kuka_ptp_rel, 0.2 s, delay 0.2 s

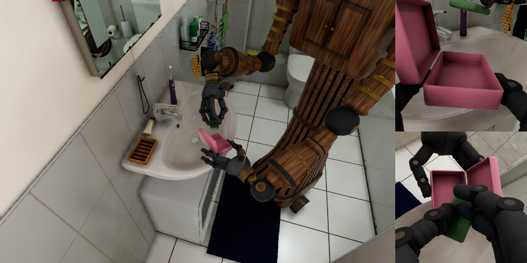R joints 10 0 108 41 -88 7, 569 -86 161, 38 65 -65, 90 -11 42, 0, tips 0 -15 144, 23 1 146, 0 1 146, -23 18 147. L joints 33 -2 34 84 -88 -27, 590 -24 74, -3 -100 -7, -100 3 -8, 60, tips 0 41 145, 23 -78 145, 0 -36 146, -23 -78 145. Torso joints 913. Camera 970 403 818, -36 -55 -75, -82 57 -3

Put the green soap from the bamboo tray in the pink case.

R: PTP_REL {A1 -0.36, A2 -0.84, A3 -1.42, A4 -0.75, A5 1.28, A6 -1.30}
R: SET_middle({middle_x 0.0, middle_y -1.2, middle_z 0.2})
L: PTP_REL {A1 -0.11, A2 -0.03, A3 0.26, A4 -0.04, A5 -0.07, A6 0.12}
L: GRIP(44.9)
